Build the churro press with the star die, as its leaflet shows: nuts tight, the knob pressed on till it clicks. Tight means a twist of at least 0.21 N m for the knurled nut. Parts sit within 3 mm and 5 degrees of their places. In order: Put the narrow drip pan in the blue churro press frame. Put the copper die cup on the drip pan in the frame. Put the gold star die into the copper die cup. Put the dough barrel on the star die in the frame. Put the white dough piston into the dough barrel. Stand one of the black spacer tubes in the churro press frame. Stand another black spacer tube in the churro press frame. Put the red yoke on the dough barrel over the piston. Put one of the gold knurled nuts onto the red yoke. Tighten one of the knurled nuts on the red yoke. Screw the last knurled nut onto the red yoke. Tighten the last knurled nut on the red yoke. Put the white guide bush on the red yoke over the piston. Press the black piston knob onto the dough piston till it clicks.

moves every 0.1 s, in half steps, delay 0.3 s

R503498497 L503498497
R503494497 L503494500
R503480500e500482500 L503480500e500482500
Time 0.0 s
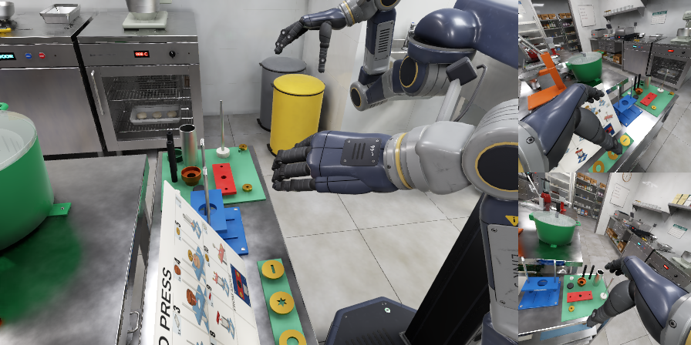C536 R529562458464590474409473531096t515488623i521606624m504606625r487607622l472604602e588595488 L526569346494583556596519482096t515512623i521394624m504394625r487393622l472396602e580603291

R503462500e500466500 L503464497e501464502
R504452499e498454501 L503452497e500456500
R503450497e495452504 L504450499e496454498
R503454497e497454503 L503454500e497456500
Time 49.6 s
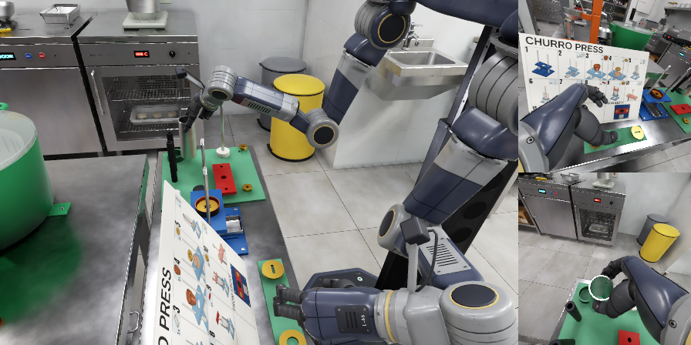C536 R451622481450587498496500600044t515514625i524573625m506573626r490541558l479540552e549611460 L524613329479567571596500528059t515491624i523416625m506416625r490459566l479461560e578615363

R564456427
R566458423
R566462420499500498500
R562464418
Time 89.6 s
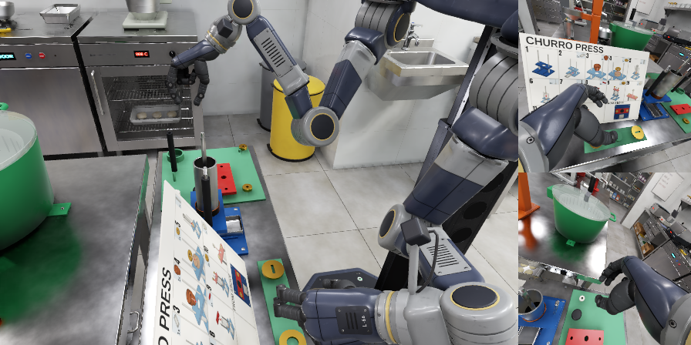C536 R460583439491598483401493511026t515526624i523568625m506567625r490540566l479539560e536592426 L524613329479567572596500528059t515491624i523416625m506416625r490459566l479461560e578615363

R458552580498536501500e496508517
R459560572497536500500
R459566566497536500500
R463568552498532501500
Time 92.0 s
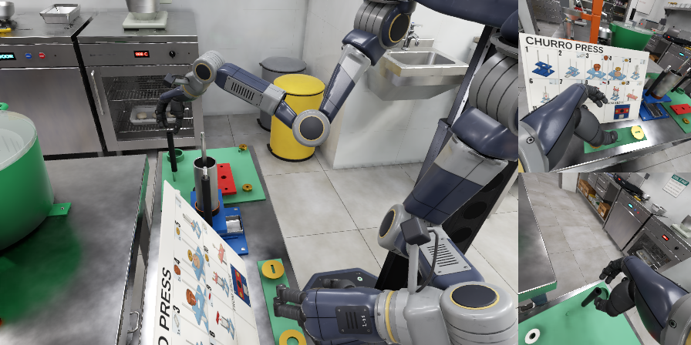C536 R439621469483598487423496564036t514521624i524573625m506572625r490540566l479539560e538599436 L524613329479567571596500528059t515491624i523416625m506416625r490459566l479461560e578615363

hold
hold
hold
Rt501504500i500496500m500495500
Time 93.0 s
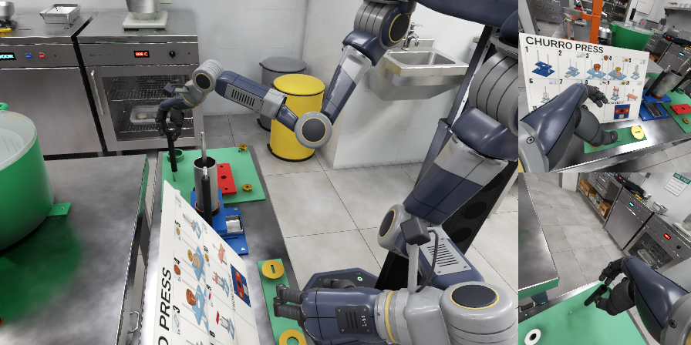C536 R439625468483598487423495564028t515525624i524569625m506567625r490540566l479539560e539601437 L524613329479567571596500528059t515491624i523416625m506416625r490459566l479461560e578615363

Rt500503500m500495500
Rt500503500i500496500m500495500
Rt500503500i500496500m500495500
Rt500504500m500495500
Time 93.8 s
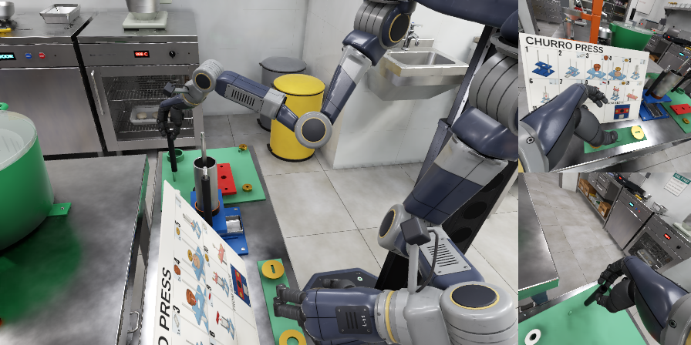C536 R439625468483598487423495564013t515530624i524560625m506557626r490540566l479539560e539601437 L524613329479567571596500528059t515491624i523416625m506416625r490459566l479461560e578615363

Ri500496500
Ri500495500
Rt500504500i499499500m500499500
Rt500509499i499498499m500497499r500500498l500500499
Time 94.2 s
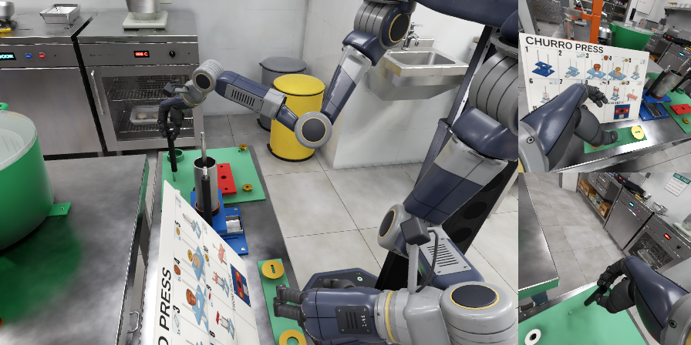C536 R439625468483598487423495564013t515528624i524555625m506558625r490540566l479539560e539601437 L524613329479567571596500528059t515491624i523416625m506416625r490459566l479461560e578615363

Rt501510498r500500497l500500497
R500490500t501509498i499495498m500496499
R501474502t501510498i499494498m500494498r500500497
R501462502t501511497i498493497m499493497r500500497l501501498
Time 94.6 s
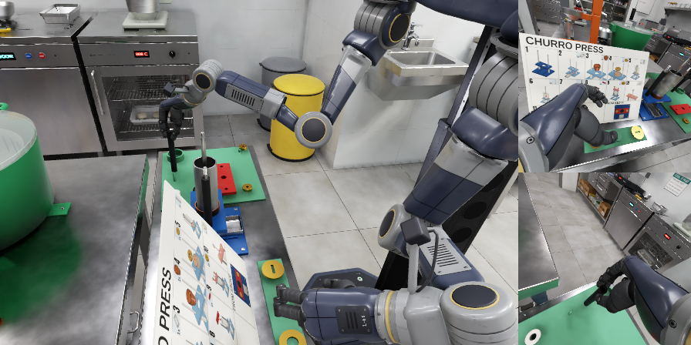C536 R439625468483598487423495564011t515530624i524555626m506557625r490540565l479539559e539601437 L524613329479567571596500528059t515491624i523416625m506416625r490459566l479461560e578615363

R503456500t501512496l501501498e483482486
R503456500r500500497l501501498
R503464500l500500498
R501474502t502512497i499494498r500501497l500500498
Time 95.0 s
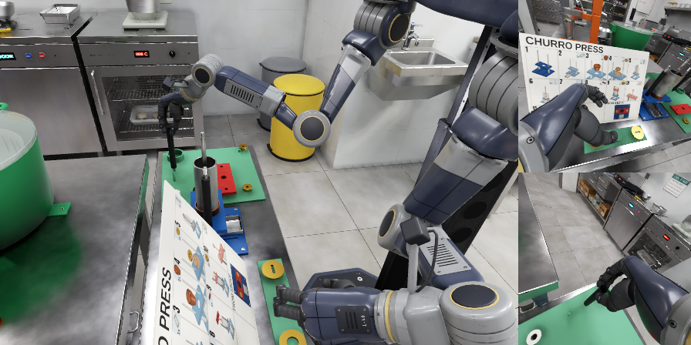C536 R438619468483598487423495564009t515531624i524554625m506557625r490540561l479540556e537598435 L524613329479567571596500528059t515491624i523416625m506416625r490459566l479461560e578615363

hold
Rr500501498l500500498
hold
hold
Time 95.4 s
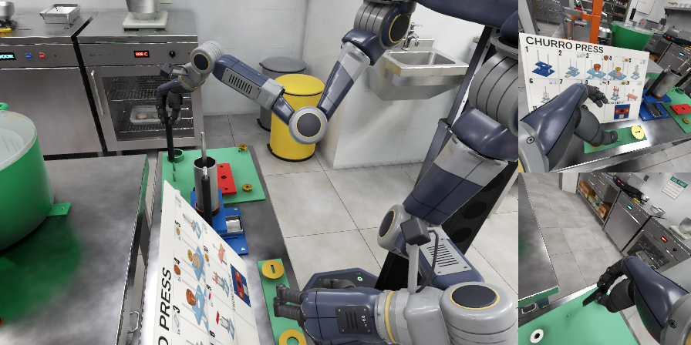C536 R438612468483598487423495564009t515531624i524554625m506556625r490540558l479540553e535596434 L524613329479567571596500528059t515491624i523416625m506416625r490459566l479461560e578615363

R506478495t501512497r499501499l500501499
R511452488
R518430474
R524418461502502499500r500502499
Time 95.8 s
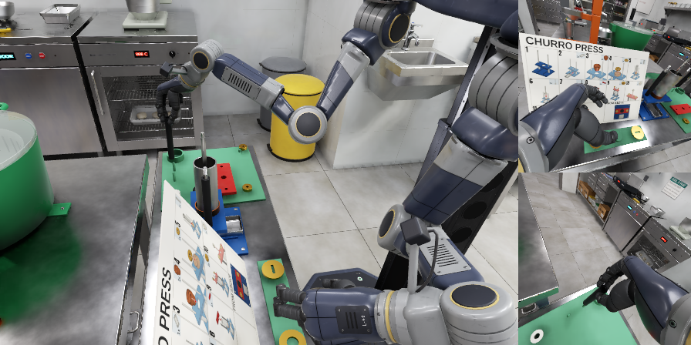C536 R439612468483598487423496564009t515531624i524554625m506556625r490541557l479540552e534596434 L524613329479567571596500528059t515491624i523416625m506416625r490459566l479461560e578615363

R529412451t501513496
R533412446t502515495i498492497m500493497
R536416443t502516495m500492497
R537418442500498497500t502517495i498491497
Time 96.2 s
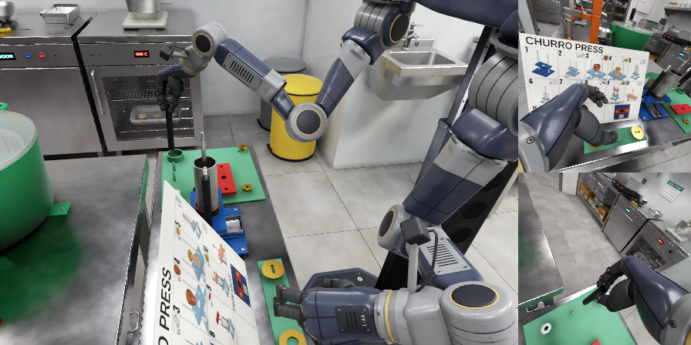C536 R443596461483598487424495564009t515531624i524554625m506556625r490543556l478541551e532590429 L524613329479567571596500528059t515491624i523416625m506416625r490459566l479461560e578615363

R539420441m500492496e497456460
R540424436
R543430434
R547434431502500499500
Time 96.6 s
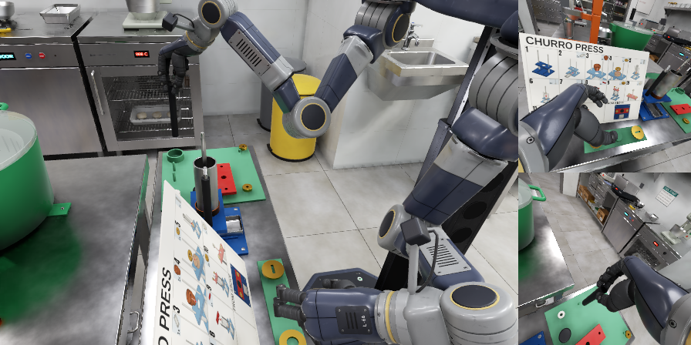C536 R450578448484598488423496564008t515531624i524553625m506557625r490543556l478541551e532582421 L524613329479567572596500528059t515491624i523416625m506416625r490459566l479461560e578615363

R550440429e530452443
R551450427500500497500e554444428
R551472427e565456437
R548494436t502514496i498493497m499493497e560484459
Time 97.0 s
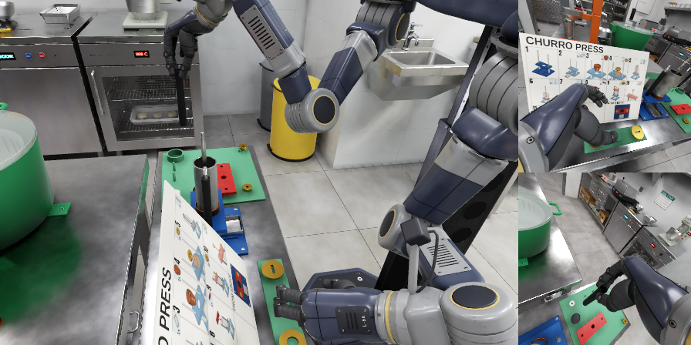C536 R460563433484598489423495564008t515531624i524553626m507557625r490543556l478541551e536574410 L524613329479567572596500528059t515491624i523416625m506416625r490459566l479461560e578615363

R532514460t502512496i498494497m499494497e541508483
R515524484
R506518498t502512497
Ri498494498
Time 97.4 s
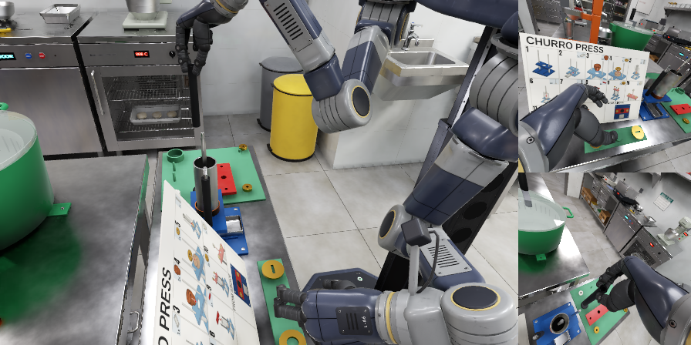C536 R470558418485598489423496564008t515531624i524553625m506557625r490543556l478541551e548569401 L524613328479567572596500528059t515491624i523416625m506416625r490459566l479461560e578615363

hold
hold
hold
hold
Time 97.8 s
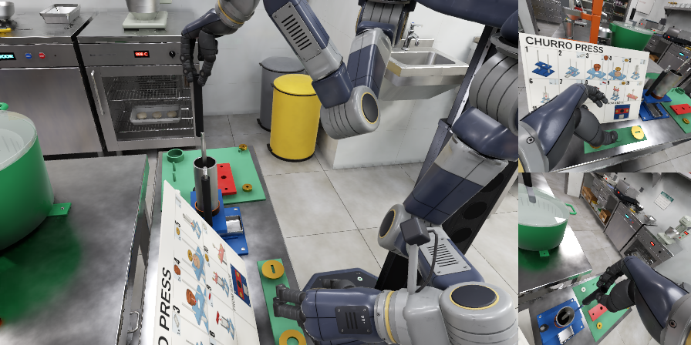C536 R471562417486598489423496564009t515531624i524554625m506556625r490543556l478541551e549571401 L524613329480567572596500528059t515491624i523416625m506416625r490459566l479461560e578615363

hold
hold
R501500504
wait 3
R503502503
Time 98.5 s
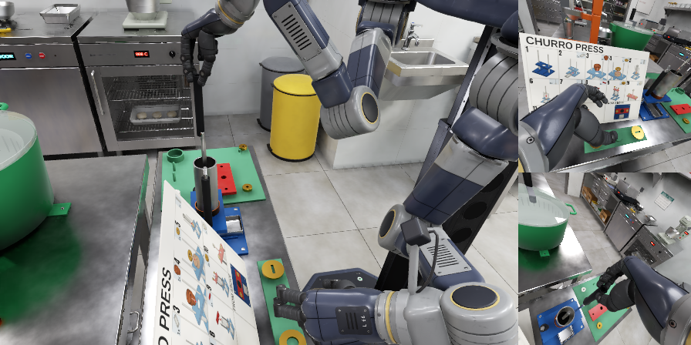C536 R471562417486598488423496564009t515531624i524554625m506556625r490543556l478541551e549571401 L524613329479567572596500528059t515491624i523416625m506416625r490459566l479461560e578615363

R504504502
R504506502
R505506503
hold
R503500503
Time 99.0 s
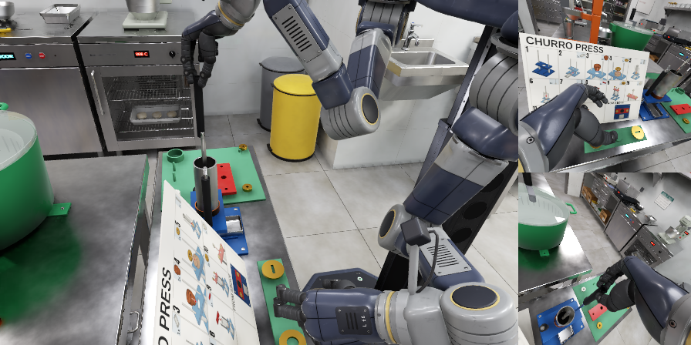C536 R471562416486598489423496564009t515531624i524554625m506556625r490543556l478541551e550572401 L524613329479567572596500528059t515491624i523416625m506416625r490459566l479461560e578615363

R501504502
R501510502
R501512504
R501512504
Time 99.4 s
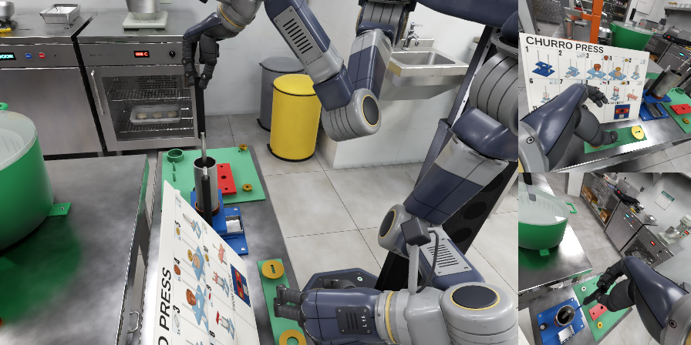C536 R472564416486598488423496564009t515531624i524554625m506556625r490543556l478541551e550573402 L524613329479567572596500528059t515491624i523416625m506416625r490459566l479461560e578615363

hold
hold
hold
R494500502500500497500
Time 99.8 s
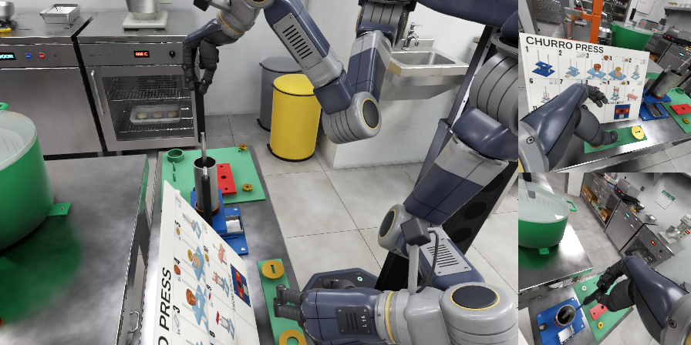C536 R471566417486598488423496564009t515531624i524554625m506556625r490543556l478541551e551575402 L524613329479567572596500528059t515491624i523416625m506416625r490459566l479461560e578615363

R487502503499500493500
R490506503
R497510503
R503512503
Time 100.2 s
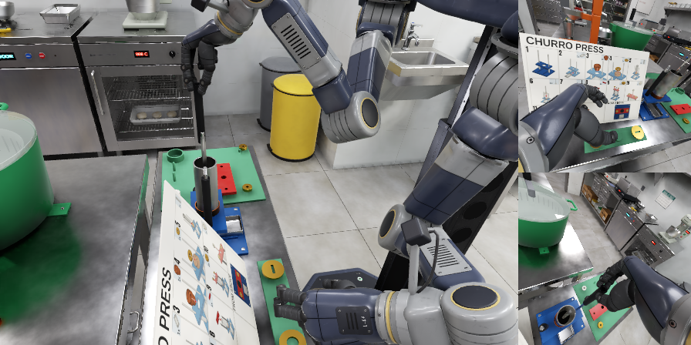C536 R470566417488599488423498564009t515531624i524554625m506556625r490543556l478541551e549573402 L524613329479567572596500528059t515491624i523416625m506416625r490459566l479461560e578615363

R505514503
R507518502501500502500
R510522502500500503500
R510524502500500503500
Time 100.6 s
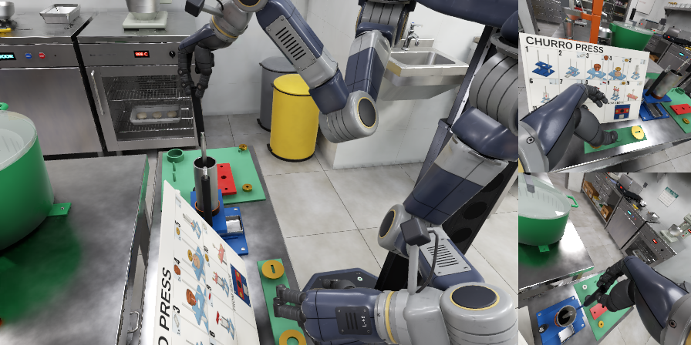C536 R470569417489599488423499564009t515531624i524554625m506556625r490543556l478541551e550575403 L524613329479567572596500528059t515491624i523416625m506416625r490459566l479461560e578615363

R508526503500500503500
R505534503
R503540503t501512496m500495498
R503548503e522528513
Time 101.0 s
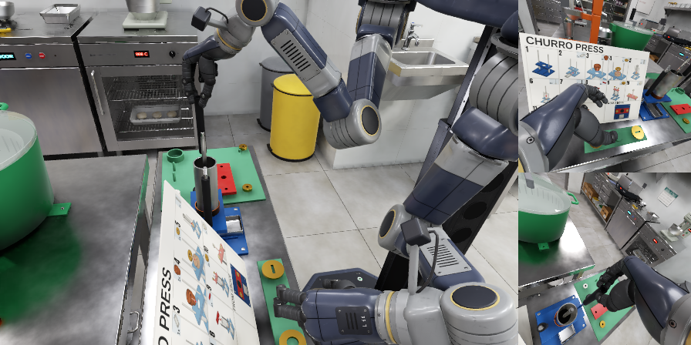C536 R471575417487599489423497564009t515531624i524554625m506556625r490543556l478541551e553580405 L524613329479567572596500528059t515491624i523416625m506416625r490459566l479461560e578615363

R503554503
R503556500
R501556502
R503556503
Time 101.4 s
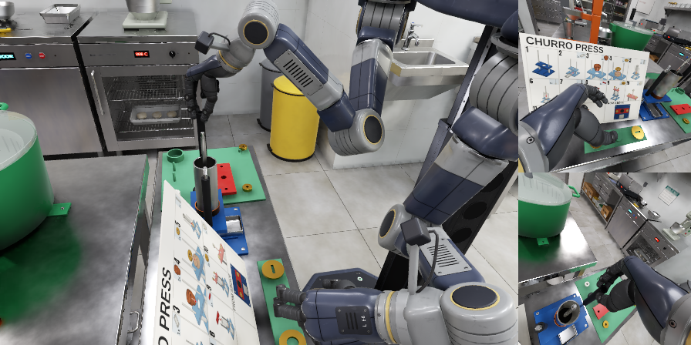C536 R471586417487598488423497564009t515531624i524554625m506557625r490543556l478541551e558587408 L524613329479567572596500528059t515491624i523416625m506416625r490459566l479461560e578614363

R503554503
R501544502
R501534502
R501528502
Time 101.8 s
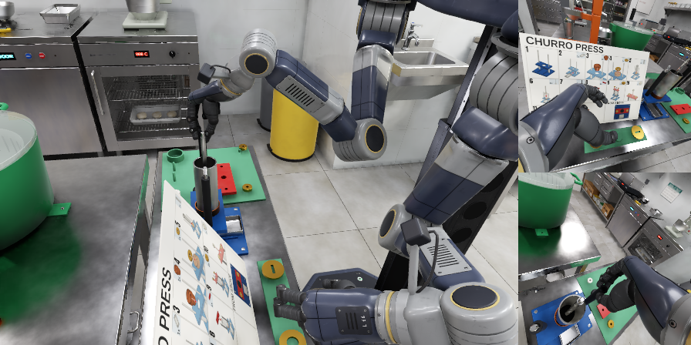C536 R471598417487598489423497564009t515531624i524554625m506557625r490543556l478541551e562594413 L524613329479567572596500528059t515491624i523416625m506416625r490459566l479461560e578614363

R503522503
R503512503
hold
hold
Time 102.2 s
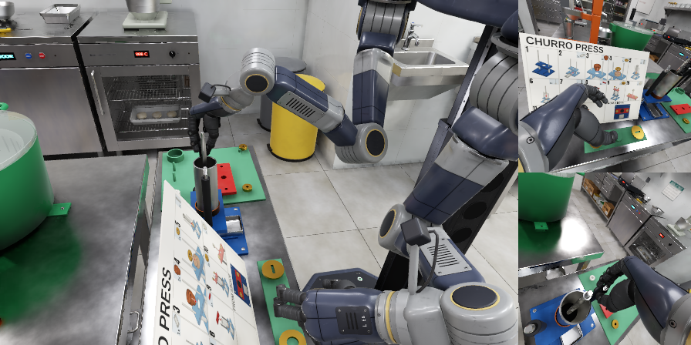C536 R471605417487598489423497564009t515531624i524554625m506557625r490543556l478541551e564598417 L524613329479567572596500528059t515491624i523416625m506416625r490459566l479461560e578614363

Rt501506499i499497499m500497499
Rt500501500i500499500m500499500
Rt500499500i500502500m500502500
Rt500498500i500503500m500503500
Rt500497500i500504500m500504500
Rt500493500i500512500m500510500r500499502l500499501
Rt500495500m500508500r500496504l501497503
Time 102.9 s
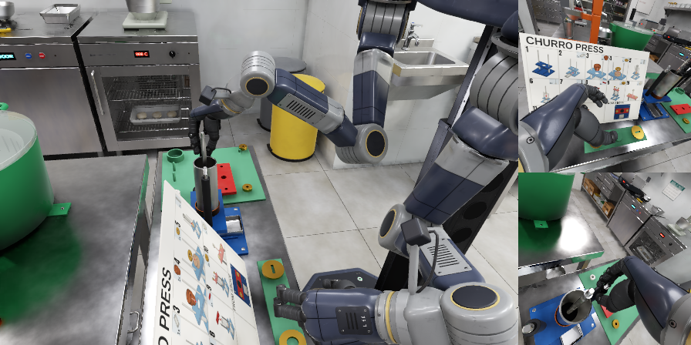C536 R471605417487598488423497564013t514529624i524555626m506558625r490543556l478541551e564598417 L524613329479567572596500528059t515491624i523416625m506416625r490459566l479461560e578614363

Rt501499500r500499505l501498505
Rt501502500r500499503l500499503
Rr500501505l500500502
Rl500501503
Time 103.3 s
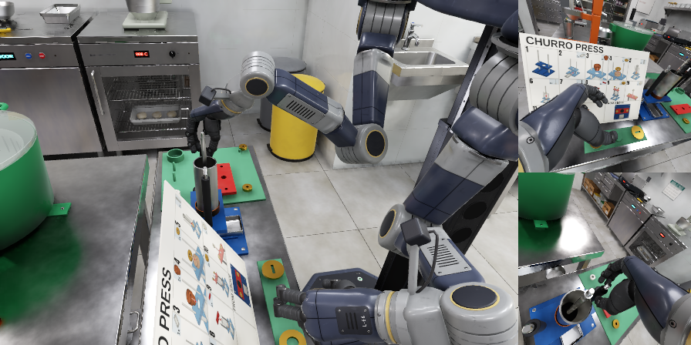C536 R471605417487598488423497564028t514524624i524566626m506567625r490541558l478539553e564598417 L524613329479567572596500528059t515491624i523416625m506416625r490459566l479461560e578614363

Rt500501500
R503498503r500500502l500501503
Rl500500502
R509498511r500499501
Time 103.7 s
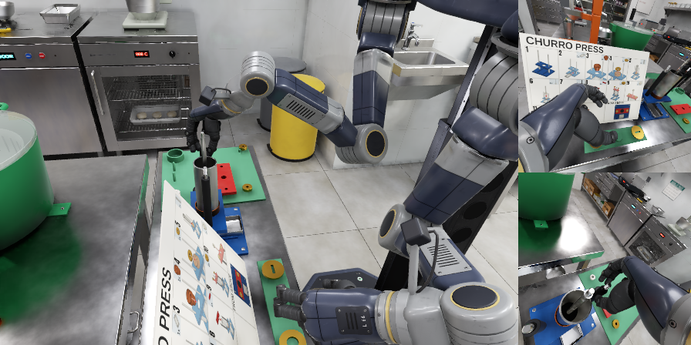C536 R471605417487598488423497564026t515526624i524567626m506567625r490541564l478540557e564598417 L524613329479567572596500528059t515491624i523416625m506416625r490459566l479461560e578614363

R519494526r500499501
R527494540500496500500l501499500e515514511
R530496551498488501500e516518518
R526504562497480500500
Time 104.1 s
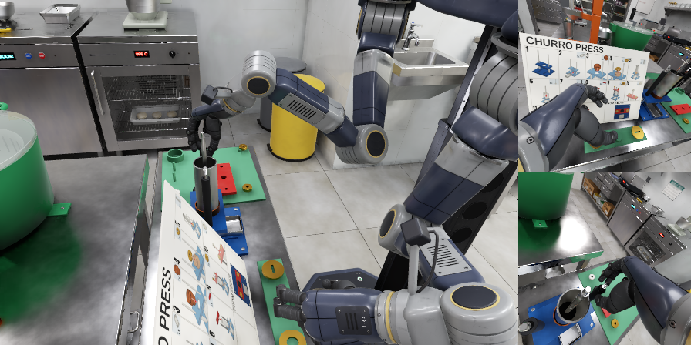C536 R473605419487598489423497564026t515526624i524567626m506567625r490541566l478540559e565599418 L524613329479567572596500528059t515491624i523416625m506416625r490459566l479461560e578614363

R520516570496472498500
R513528573496466498500
R506536571497464500500
R500542568497464500500
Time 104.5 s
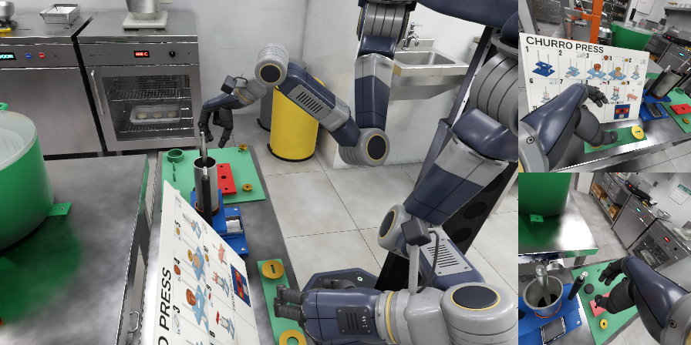C536 R478605430488598486416498555026t515526624i524567626m506567625r490540566l479539559e568603422 L524613329479567572596500528059t515491624i523416625m506416625r490459566l479461560e578615363

R499548564496464498500
R500552558494464500500
R499558554496466501500
R496562548496466501500
